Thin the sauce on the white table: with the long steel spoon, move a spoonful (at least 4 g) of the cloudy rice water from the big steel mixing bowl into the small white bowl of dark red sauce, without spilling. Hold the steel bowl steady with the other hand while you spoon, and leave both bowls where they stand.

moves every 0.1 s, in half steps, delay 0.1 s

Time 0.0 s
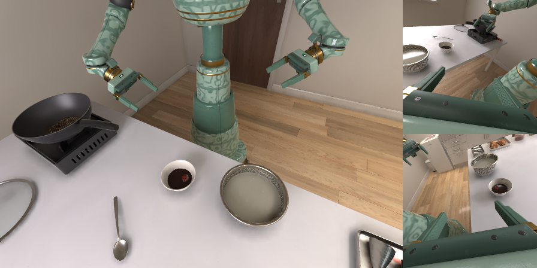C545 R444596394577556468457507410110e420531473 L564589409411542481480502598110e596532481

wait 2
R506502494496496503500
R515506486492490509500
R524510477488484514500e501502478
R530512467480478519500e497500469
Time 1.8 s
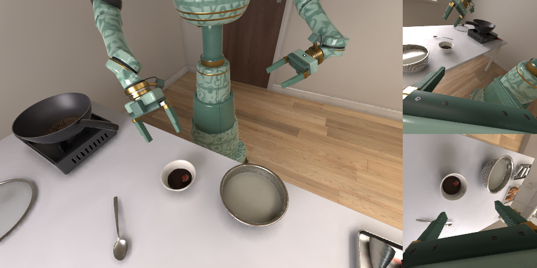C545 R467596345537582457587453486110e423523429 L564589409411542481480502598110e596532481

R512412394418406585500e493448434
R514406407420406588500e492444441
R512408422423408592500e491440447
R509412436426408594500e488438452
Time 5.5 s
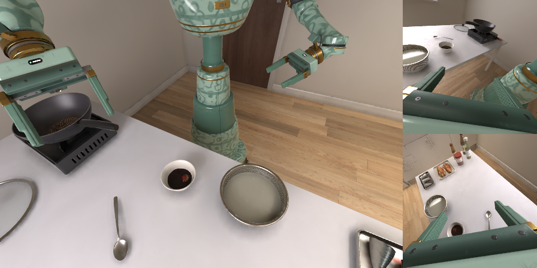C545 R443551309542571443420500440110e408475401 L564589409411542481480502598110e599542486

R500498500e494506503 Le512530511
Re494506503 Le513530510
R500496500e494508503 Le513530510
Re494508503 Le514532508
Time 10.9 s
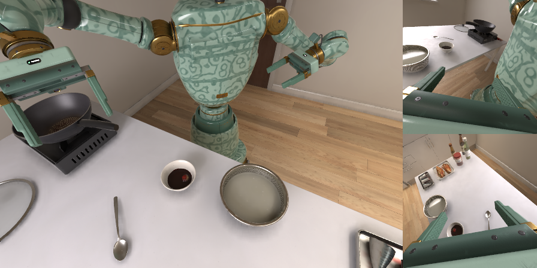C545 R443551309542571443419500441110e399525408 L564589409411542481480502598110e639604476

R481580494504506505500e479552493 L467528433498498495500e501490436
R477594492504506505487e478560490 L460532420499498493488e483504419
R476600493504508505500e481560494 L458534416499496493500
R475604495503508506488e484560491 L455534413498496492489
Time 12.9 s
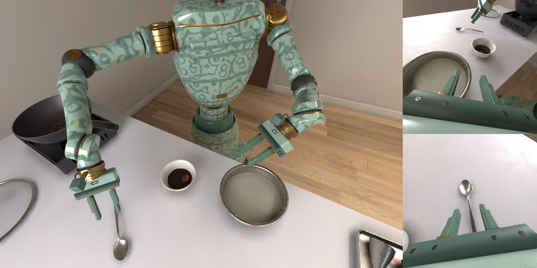C545 R423635303515584447409491459044e398560396 L530618340422557475475509597046e600605418

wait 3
R501518498500500500496 L493514501
R505538496500500500487 L484530500
R507554492 L480538498
R507558492498500499494 L483538497500500500494
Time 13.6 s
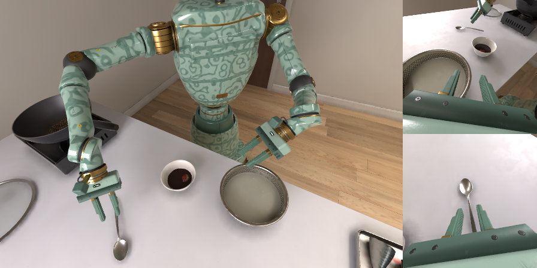C545 R424639302515584448409491459031e399561394 L528622339422557475475509597046e598607419

R506546490 L487536499
R504532489500500500496 L491528500500500500494
R503520490 L496522500
R503512495 L497516501
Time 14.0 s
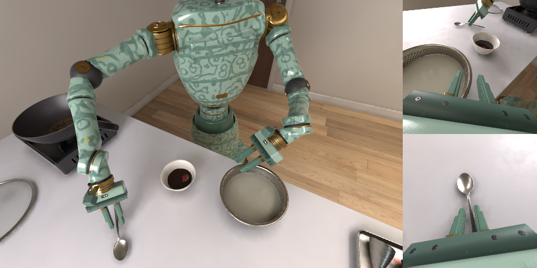C545 R425650300516584448409492459021e404567390 L525630339422557475475508597034e594609419

R501504498 L497508501
R500500500
hold
hold
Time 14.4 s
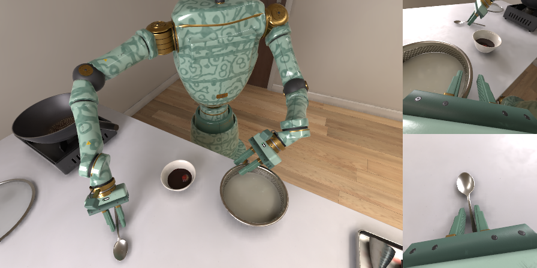C545 R426651299516584448409492459021e405568389 L524632339422557475475509597034e593610419

R500498500
R500496500499500502479 L502498501500500500476
hold
L499498502
L499498502500500500495
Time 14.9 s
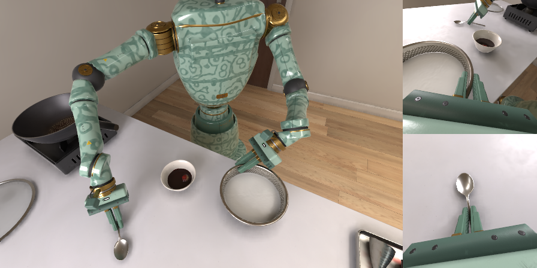C545 R426651299515584447409491459006e405568389 L525632338422557475475509597014e593610419

hold
hold
hold
hold
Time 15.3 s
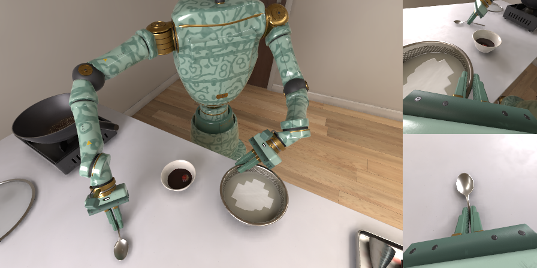C545 R426651299515584447409491459006e405568389 L524632339422557475476508597014e593610419

L499496502
hold
hold
R506480501500498500500
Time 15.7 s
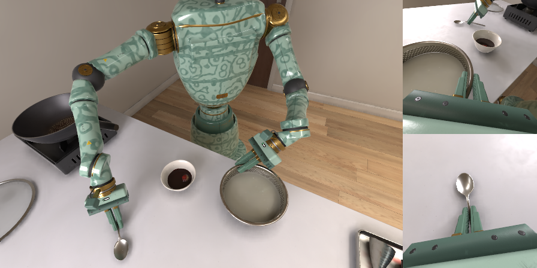C545 R426651299515584447409491459006e405568389 L524632339422557475476508597014e593610419

R516458504500494500500
R531440506500488500500 L501496503
R546430508500484500500
R562424512501478498500
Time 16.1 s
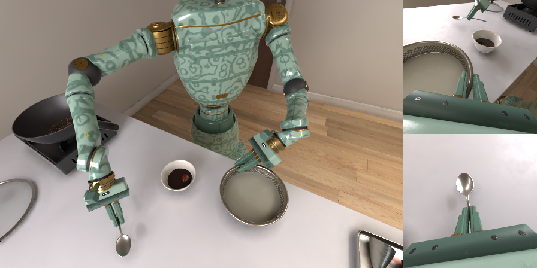C545 R431641299518584448412491453006e403564390 L524632339422557475476508597014e593610419

R576426515501474498500
R590436516500470500500
R600450518500466500500
R606466520500462500500
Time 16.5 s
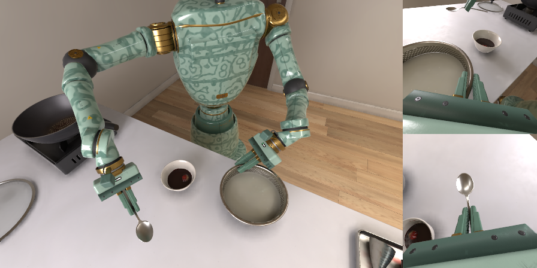C545 R446628302527584453421491439006e403558390 L524632339422557475476508597014e593610419

R609476522500462500500e531490474
R609486522501462498500e537492471
R612488522501462498500e544496467
R609492522498462499500e549498466
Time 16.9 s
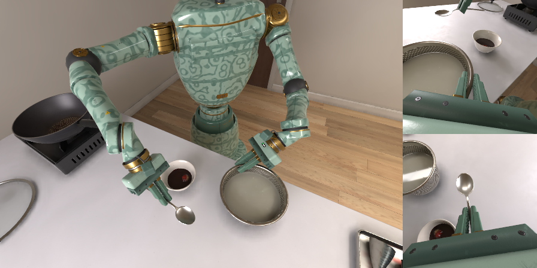C545 R473623307541584464446491417006e410556384 L524632339422557475476508597014e593610419

R606494523498462499500e550504468
R609496522500462500500e557510468
R607500521500462500500e564512467
R606502523501462498500e571512469
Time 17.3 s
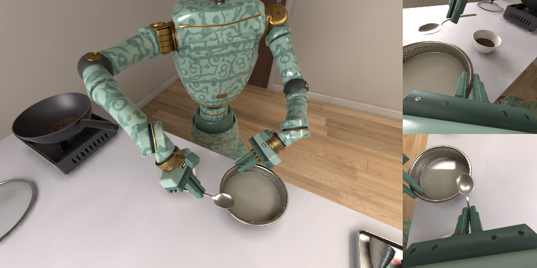C545 R497622311550584478472491404006e422556377 L524632339422557475476508597014e593610419

R602502523501464498500
R588502520498470499500
R567500515498476499500
R535500508
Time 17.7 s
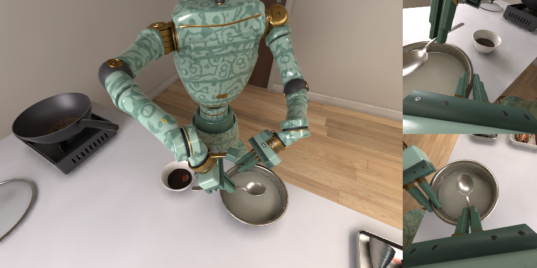C545 R518623316554584491498491400006e437559371 L524632339422557475476508597014e594610419

R511498504500496500500
hold
hold
R501512503500500516500
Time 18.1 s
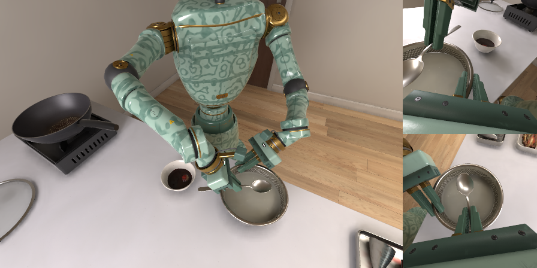C545 R521623316554584494501491400006e442560370 L524632339422557475476508597014e594610419

R505526503500500532500
R511534501500500541500 L501496503
R515538502499498547500
R522538501499498547500
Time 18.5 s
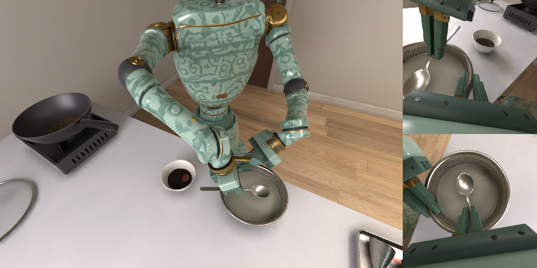C545 R523630317533594495504493400006e453558369 L524632339422557475476508597014e594610419

R527532501499500543500
R518516501499502527500
R506504501
hold
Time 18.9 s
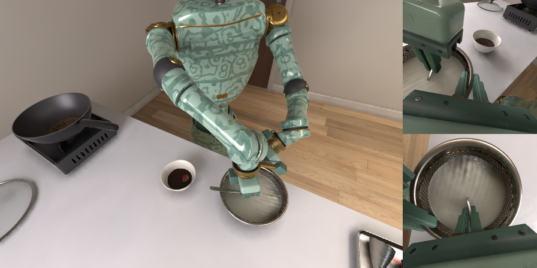C545 R527635316508600495506494400006e475560371 L524632339422557475476508597014e593610419

R499498502
hold
R499494502498500495500
R490476501501500462500
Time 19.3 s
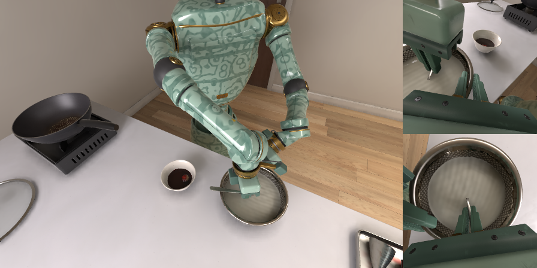C545 R527636317508600494506494400006e476560371 L524632339422557475476508597014e594610419

R485452503502498428500
R490440501502500428500
R503446502500500447500
R511466501501500470500
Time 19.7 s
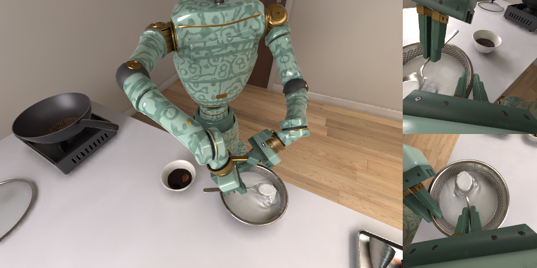C545 R525628317545589495503492400006e451560369 L524632339422557475475509596014e594610420

hold
hold
hold
hold
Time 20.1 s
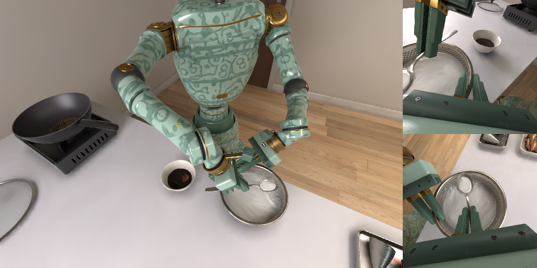C545 R526624316557582495502492400006e445562369 L524632339422557475476508597014e594610419

hold
R499498502
hold
hold
